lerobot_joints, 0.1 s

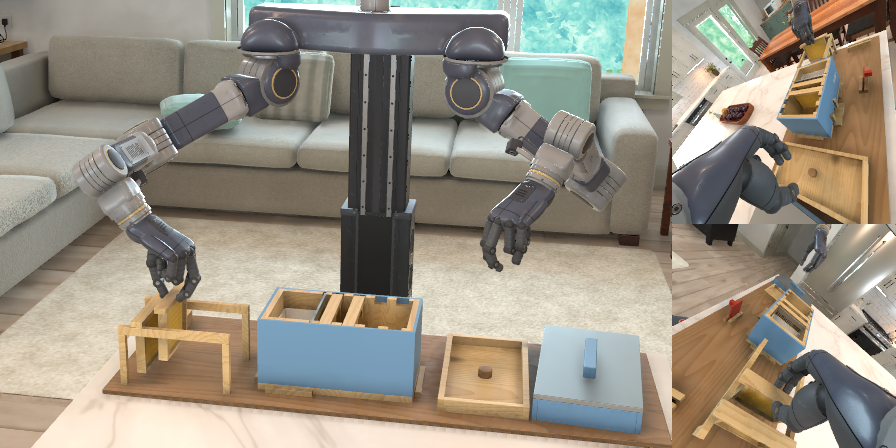R joints 38 71 -65 47 96 -92 -85, 575 -255 158, 0 -1 -100, 0 100 -1, 15, tips 15 31 124, 24 61 126, 6 62 125, -10 40 59, -21 40 54. L joints 76 59 -65 102 80 -85 -29, 449 296 215, 0 0 -100, -71 70 0, 32, tips 15 -23 124, 24 -70 125, 7 -71 125, -10 -40 66, -22 -39 60. Torso joints 734. Base. Camera 2057 288 792, -94 -17 -31, -18 98 1
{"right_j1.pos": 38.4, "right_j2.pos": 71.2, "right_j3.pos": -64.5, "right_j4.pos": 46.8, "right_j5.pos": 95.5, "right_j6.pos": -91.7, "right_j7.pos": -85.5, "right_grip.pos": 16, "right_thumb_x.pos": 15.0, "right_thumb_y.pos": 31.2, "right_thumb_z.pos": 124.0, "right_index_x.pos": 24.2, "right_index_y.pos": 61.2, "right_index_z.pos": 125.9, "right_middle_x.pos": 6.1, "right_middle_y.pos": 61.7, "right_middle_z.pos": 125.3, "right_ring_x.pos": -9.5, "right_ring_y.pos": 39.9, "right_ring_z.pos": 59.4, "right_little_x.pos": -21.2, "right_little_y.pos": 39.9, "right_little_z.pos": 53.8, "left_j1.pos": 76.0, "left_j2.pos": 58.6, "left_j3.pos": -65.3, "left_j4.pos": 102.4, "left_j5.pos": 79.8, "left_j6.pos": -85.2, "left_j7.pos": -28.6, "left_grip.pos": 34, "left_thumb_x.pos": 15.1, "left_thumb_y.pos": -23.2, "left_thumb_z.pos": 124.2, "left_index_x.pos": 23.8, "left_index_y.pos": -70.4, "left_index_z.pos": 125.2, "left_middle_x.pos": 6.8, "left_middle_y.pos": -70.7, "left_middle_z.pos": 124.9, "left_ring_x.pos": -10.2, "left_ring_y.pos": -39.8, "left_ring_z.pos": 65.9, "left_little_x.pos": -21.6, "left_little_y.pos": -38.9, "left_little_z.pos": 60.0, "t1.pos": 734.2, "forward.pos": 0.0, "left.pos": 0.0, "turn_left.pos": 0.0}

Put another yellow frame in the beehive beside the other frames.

{"right_j1.pos": 38.3, "right_j2.pos": 75.4, "right_j3.pos": -64.6, "right_j4.pos": 50.6, "right_j5.pos": 98.7, "right_j6.pos": -93.4, "right_j7.pos": -79.5, "right_grip.pos": 1, "right_thumb_x.pos": 16.8, "right_thumb_y.pos": 45.9, "right_thumb_z.pos": 119.5, "right_index_x.pos": 22.9, "right_index_y.pos": 53.3, "right_index_z.pos": 123.5, "right_middle_x.pos": 5.8, "right_middle_y.pos": 55.5, "right_middle_z.pos": 123.0, "right_ring_x.pos": -9.6, "right_ring_y.pos": 40.9, "right_ring_z.pos": 57.1, "right_little_x.pos": -21.1, "right_little_y.pos": 40.8, "right_little_z.pos": 52.4, "left_j1.pos": 76.0, "left_j2.pos": 58.6, "left_j3.pos": -65.2, "left_j4.pos": 102.4, "left_j5.pos": 79.9, "left_j6.pos": -85.2, "left_j7.pos": -28.6, "left_grip.pos": 34, "left_thumb_x.pos": 15.3, "left_thumb_y.pos": -23.4, "left_thumb_z.pos": 124.2, "left_index_x.pos": 23.8, "left_index_y.pos": -70.6, "left_index_z.pos": 124.9, "left_middle_x.pos": 6.8, "left_middle_y.pos": -70.8, "left_middle_z.pos": 124.9, "left_ring_x.pos": -10.3, "left_ring_y.pos": -39.9, "left_ring_z.pos": 65.7, "left_little_x.pos": -21.3, "left_little_y.pos": -38.9, "left_little_z.pos": 60.2, "t1.pos": 733.7, "forward.pos": 0.1, "left.pos": 0.1, "turn_left.pos": 0.0}
